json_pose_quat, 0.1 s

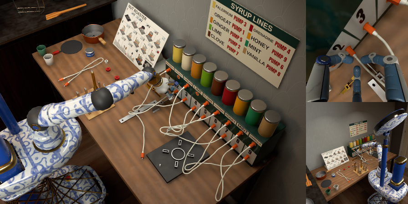R 737 -120 67, 54 -8 -84, -83 -18 -52, 21, tips 0 -18 133, 16 9 133, -16 9 133. Base. Camera -15 -992 1324, 38 53 -76, 81 -59 0
{"arm": {"position": [0.737, -0.120, 0.067], "rotation": [0.153, -0.727, 0.624, -0.242], "gripper": 0.021, "thumb": [0.000, -0.018, 0.133], "index": [0.016, 0.009, 0.133], "middle": [-0.016, 0.009, 0.133]}, "base": [0.000, 0.000, 0.000]}

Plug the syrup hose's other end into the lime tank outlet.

{"arm": {"position": [0.724, -0.129, 0.080], "rotation": [0.150, -0.722, 0.631, -0.240], "thumb": [0.000, -0.017, 0.132], "index": [0.015, 0.009, 0.133]}}
